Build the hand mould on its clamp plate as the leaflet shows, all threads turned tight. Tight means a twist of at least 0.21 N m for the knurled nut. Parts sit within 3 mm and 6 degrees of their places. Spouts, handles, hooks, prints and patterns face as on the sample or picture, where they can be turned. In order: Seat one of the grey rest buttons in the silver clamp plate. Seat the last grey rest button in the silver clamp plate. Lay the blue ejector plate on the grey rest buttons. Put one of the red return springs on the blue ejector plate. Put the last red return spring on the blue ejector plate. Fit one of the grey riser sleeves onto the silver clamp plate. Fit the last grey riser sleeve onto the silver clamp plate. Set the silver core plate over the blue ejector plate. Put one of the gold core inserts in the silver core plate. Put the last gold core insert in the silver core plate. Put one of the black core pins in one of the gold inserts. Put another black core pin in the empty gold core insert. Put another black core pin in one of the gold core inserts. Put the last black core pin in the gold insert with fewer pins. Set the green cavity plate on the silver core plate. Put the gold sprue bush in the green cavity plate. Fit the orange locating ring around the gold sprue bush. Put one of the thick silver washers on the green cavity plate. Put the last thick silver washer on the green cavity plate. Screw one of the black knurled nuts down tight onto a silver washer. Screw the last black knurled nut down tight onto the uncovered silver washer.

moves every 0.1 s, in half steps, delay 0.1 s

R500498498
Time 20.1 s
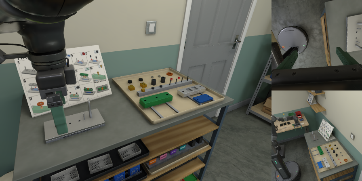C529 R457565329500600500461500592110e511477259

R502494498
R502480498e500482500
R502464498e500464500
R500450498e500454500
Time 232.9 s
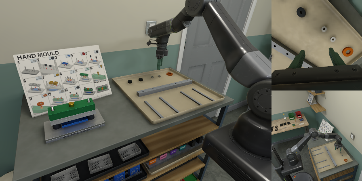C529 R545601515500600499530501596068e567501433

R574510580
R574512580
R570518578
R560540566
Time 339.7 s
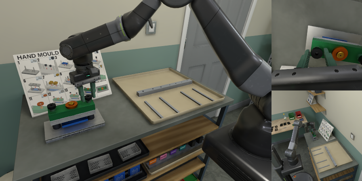C529 R452596399500600501434501425039e527492368

R502498500500474500500
R502498498500492500500
hold
R504498498500500500461
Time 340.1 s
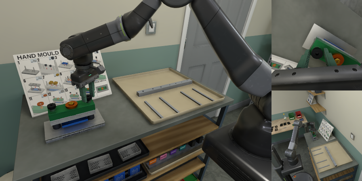C529 R452596399500600501455501411039e527492368

R504498500
hold
hold
hold
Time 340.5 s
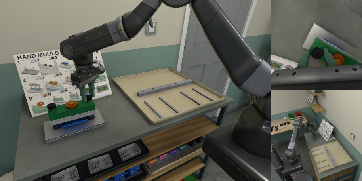C529 R452596399500600500455500411031e527492368

hold
R504498500500504500500
R504498500500526500500
R504498500500552502500
R504498500500580502500
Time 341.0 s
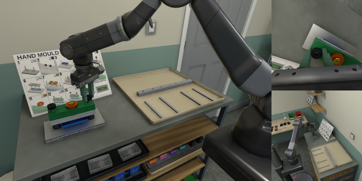C529 R452596399500600500449500414030e527492368

R504498500500602500500
R504498500500612500500
R504498500500614502500
R504498500500616502500
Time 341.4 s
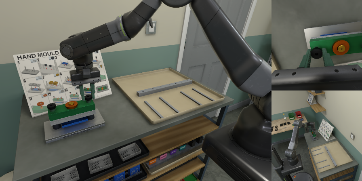C529 R452596399500600501406500465030e527492368

R504498500500616502500
R504498500500614502500
R504498500500614502500
R504498500500614502500
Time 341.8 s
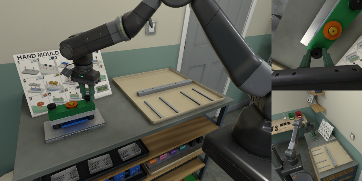C529 R452596399500600501411500546030e527492368

R504498500500614502500
R504498500500616502500
R504498500500616502500
R504498500500614500500
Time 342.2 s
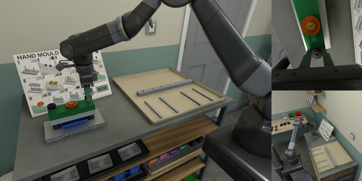C529 R451596399500600500474500596030e527492368

R504498500500614500500
R504498500500614500500
R504498500500614502500
R504498500500616502500
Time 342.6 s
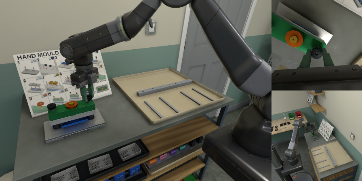C529 R451596399500600500553500585030e527492368

R504498500500616502500
R504498500500614502500
R504498500500614502500
R504498500500614502500
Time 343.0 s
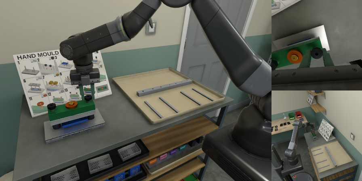C529 R452597399500600501598500518030e527492368

R504498500500614502500
R504498500500614502500
R504498500500616502500
R504498500500616502500
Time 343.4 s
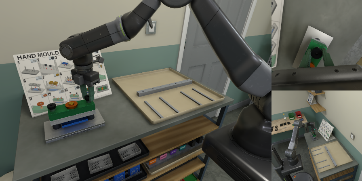C529 R452597399500600500580500440030e527492368

R504498500500610502500
R504498500502584502500
R504498500502554502500
R504498500502528500500
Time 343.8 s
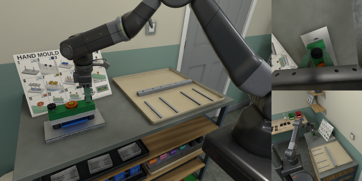C529 R452597399500600500518500402030e527492368

hold
hold
R504498500500500500510
R504498500500500500509
hold
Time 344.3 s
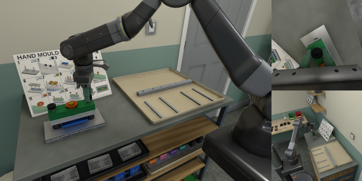C529 R452597399500600500506500400030e527492368

hold
R502498500502496500500
R502498498502476500500
R502498498500448500500
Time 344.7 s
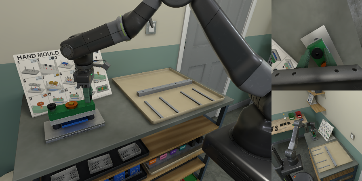C529 R452597399500600501507501400039e527492368

R502498500500420500500
R502498500500400500500
R502498498500390500500
R502498498500386500500
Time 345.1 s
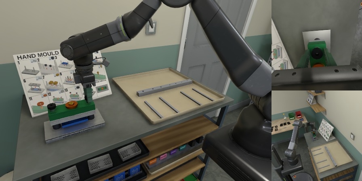C529 R452597399500600501557501418039e527492368

R504498500500386500500
R504498500500386500500
R502496500500388500500
R502498498502388498500
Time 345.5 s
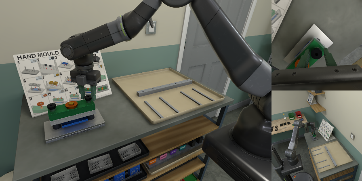C529 R452597399499600500599501487039e527492369

R502498498502386498500
R502498498500386500500
R504498500500388500500
R504498500500388500500
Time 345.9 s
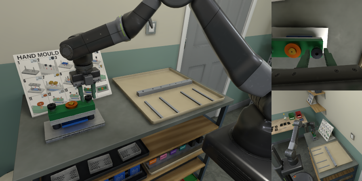C529 R451597399500600501577500564039e527492368

R502498500500386500500
R502498500500386500500
R502498498502386500500
R504498498502388500500
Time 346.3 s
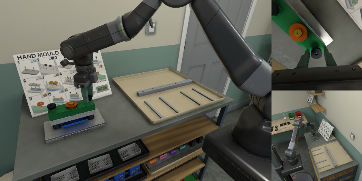C529 R452597399500600500505500600039e527492369

R504498498502388498500
R502498500500386498500
R502498500500386500500
R502498500500388500500
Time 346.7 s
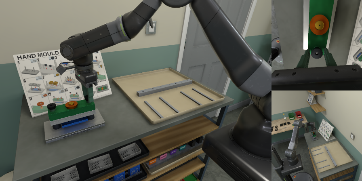C529 R452597399500600501430500571039e527492368

R504496498500388500500
R502498498500386500500
R502498500502386500500
R502498500502388500500
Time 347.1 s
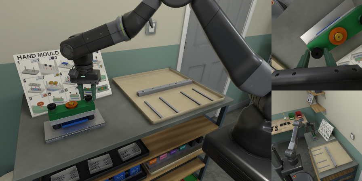C529 R452597399500600500400500496039e527492368

R504498498500388500500
R504498500500392500500
R502498500500416500500
R502498500500446500500
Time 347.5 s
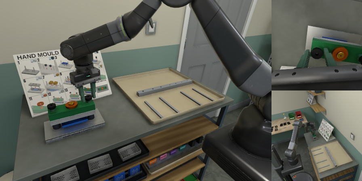C529 R452597399500600501434500425039e527492368

R502498498500474500500
hold
hold
R504498500500500500461
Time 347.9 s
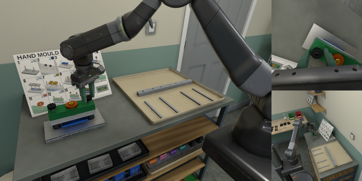C529 R452597399500600500455500411039e527492368

hold
hold
hold
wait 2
R502496500500504500500
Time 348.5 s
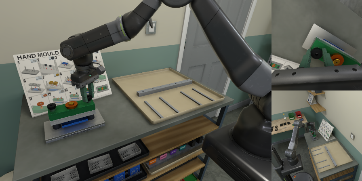C529 R452597399500600500455500411030e527492368

R502496500500526500500
R502496500500552500500
R502496500500580500500
R502496500500602502500
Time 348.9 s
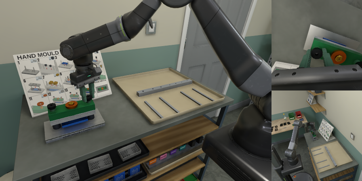C529 R452597399500600500434500425030e527492368

R502498500500612502500
R504498500500612502500
R504498500500612502500
R504498500500614502500
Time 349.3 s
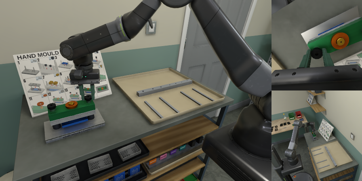C529 R452597399500600501400500496030e527492368

R504498500500614502500
R504498500500614502500
R504498500500614502500
R504498500500614502500
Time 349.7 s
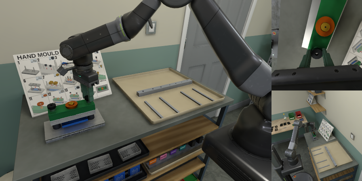C529 R451597399500600500430500571030e527492368

R504498500500612502500
R504496500500612500500
R504498500500614500500
R504498500500614500500
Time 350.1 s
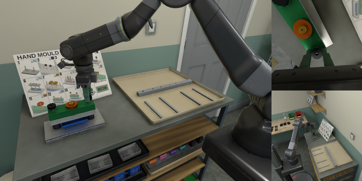C529 R451597399500600500505500600030e527492368

R504498500500614500500
R504498500500614502500
R504498500500612502500
R504498500500612502500
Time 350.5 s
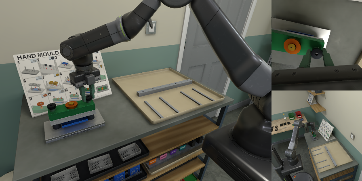C529 R451597399500600501577500564030e527492368

R504498500500614502500
R504498500500614502500
R504498500500614502500
R504498500500612502500
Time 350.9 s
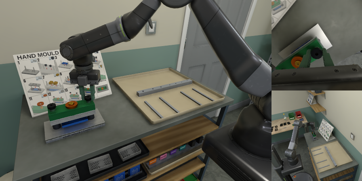C529 R452597399500600501599500486030e527492368

R504498500500612502500
R504498500500614502500
R502498500500614502500
R502498500500608502500
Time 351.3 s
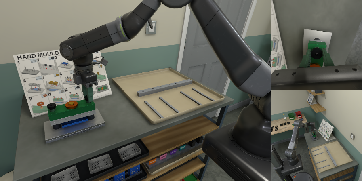C529 R452597399500600500557500418030e526492368

R502496500502584502500
R502496500502554502500
R502496500502526502500
hold
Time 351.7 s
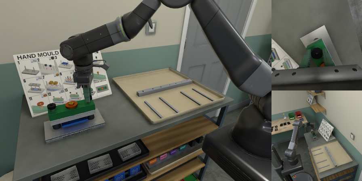C529 R452597399500600500507500400030e526492369

hold
R502496500502500500510
R502496500502500500509
hold
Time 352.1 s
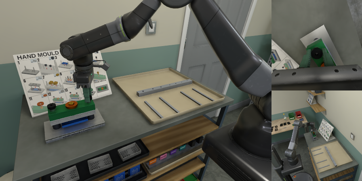C529 R452597399500600500506500400034e526492368

hold
R504500498500496500500
R504500500500476500500
R504498500500450500500
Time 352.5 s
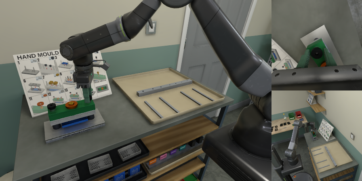C529 R452597399500600501509501400039e527492368

R502498500500420500500
R502498498500400500500
R502498498500392500500
R504498498500390500500
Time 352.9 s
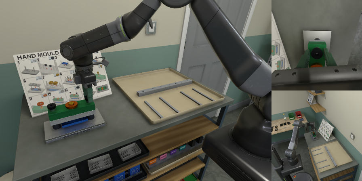C529 R452597399500600501564501423039e527492368

R504498500500390500500
R502498500500388500500
R502498500500388500500
R502498498500390498500
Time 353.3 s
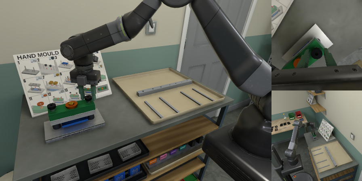C529 R452597399500600500600501494039e527492368

R504498498502390498500
R502498498500390500500
R502496500500390500500
R502498500500388500500
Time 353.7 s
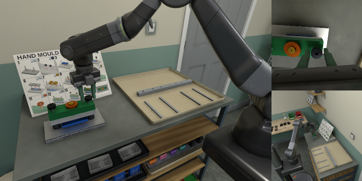C529 R452597399500600500573500568039e527492368

R504498500500388500500
R504498500500390500500
R502498500502390500500
R502498498502390500500
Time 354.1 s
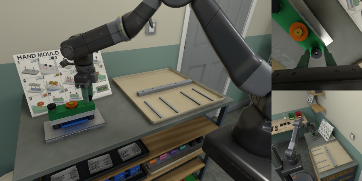C529 R452597399500600500501500600039e527492369

R502498498500388498500
R504498500500388498500
R504498500500390500500
R502496498500390500500
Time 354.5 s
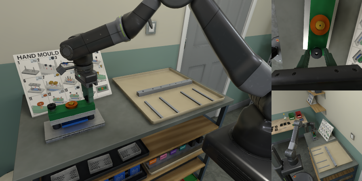C529 R452597399500600500428500569039e526492368

R502498498500390500500
R502498500500390500500
R504498500500388500500
R502498500502394500500
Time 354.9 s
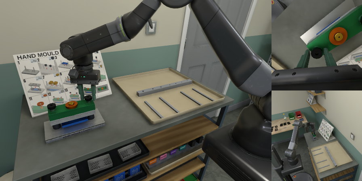C529 R452597399500600500400500496039e526492369

R502498498502418500500
R502498498500448500500
R504498500500474500500
hold
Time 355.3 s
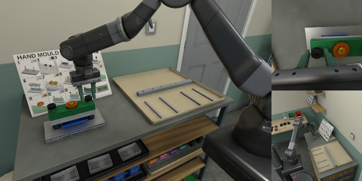C529 R452597399500600501416500446039e526492368

hold
R502498498500502502461
hold
R502496498500500500500
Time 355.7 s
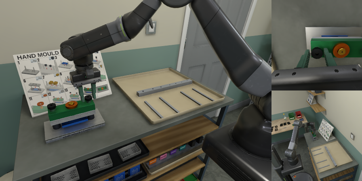C529 R452597399499600501416500445039e527492368

hold
R504498500
hold
R504498500500504500500
R504498500500526500500
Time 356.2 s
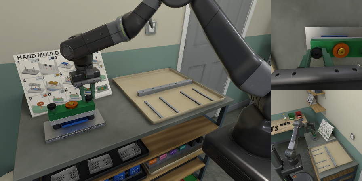C529 R452597399500600501416500445030e527492368

R504498500500552500500
R504498500500580500500
R504498500500600500500
R504498500500612502500
